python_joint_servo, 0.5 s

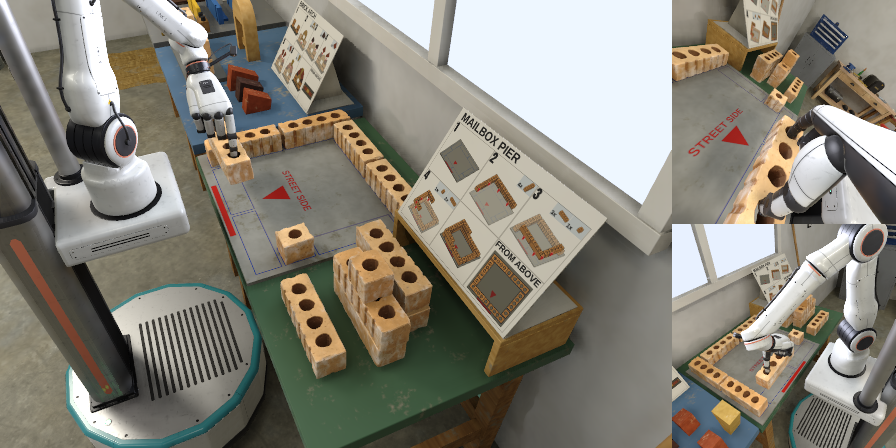R joints -48 7 130 -53 89 125, 352 154 186, 2 -2 -100, 2 -100 2, 81, tips 22 -3 177, 22 135 178, 9 64 89, -15 61 79, -31 59 72. Torso joints 498. Base. Camera 167 -1084 961, 29 68 -67, 92 -40 -1
arm.servo_j([-0.834, 0.119, 2.263, -0.920, 1.546, 2.187])
arm.gripper.move(0.081)
arm.move_thumb(0.022, -0.003, 0.177)
arm.move_index(0.022, 0.135, 0.178)
arm.move_middle(0.009, 0.064, 0.089)
arm.move_ring(-0.015, 0.061, 0.079)
arm.move_little(-0.031, 0.059, 0.072)
torso.move(0.498)
base.move(0.000, 0.000, 0.000)

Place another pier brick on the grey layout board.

arm.servo_j([-0.842, 0.146, 2.268, -0.875, 1.511, 2.223])
arm.gripper.move(0.066)
arm.move_thumb(0.022, 0.025, 0.178)
arm.move_index(0.023, 0.107, 0.179)
arm.move_middle(0.009, 0.064, 0.090)
arm.move_ring(-0.014, 0.061, 0.079)
